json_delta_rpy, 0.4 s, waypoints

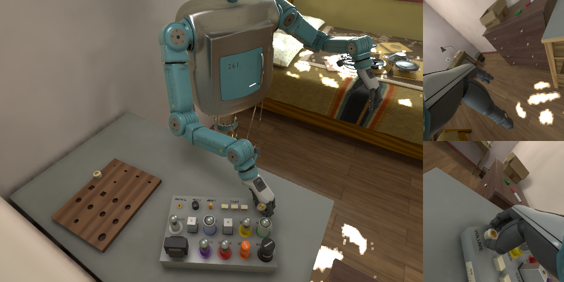R 545 -181 69, 4 -1 -100, 99 15 4, 19, tips 14 31 123, 25 64 124, 7 66 124. L 394 423 206, 0 0 -100, -100 0 0, 96, tips 15 12 123, 21 -106 124, 4 -106 125. Base. Camera 863 -517 816, -64 32 -70, 47 88 -3

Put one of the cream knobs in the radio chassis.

{"right": {"position": {"x": -0.7, "y": -0.3, "z": 2.4}, "rotation": {"roll": 0.0, "pitch": 1.6, "yaw": 0.1}, "grip": 0.07, "thumb": {"thumb_x": 0.0, "thumb_y": -0.8, "thumb_z": 0.0}, "index": {"index_x": 0.0, "index_y": 1.4, "index_z": 0.1}, "middle": {"middle_x": 0.7, "middle_y": 0.4, "middle_z": 0.1}}, "left": {"position": {"x": 2.3, "y": -0.6, "z": 0.2}, "rotation": {"roll": 0.0, "pitch": 0.1, "yaw": 0.0}}, "base": {"forward": -0.2, "left": 0.0, "turn_left": 0.0}}
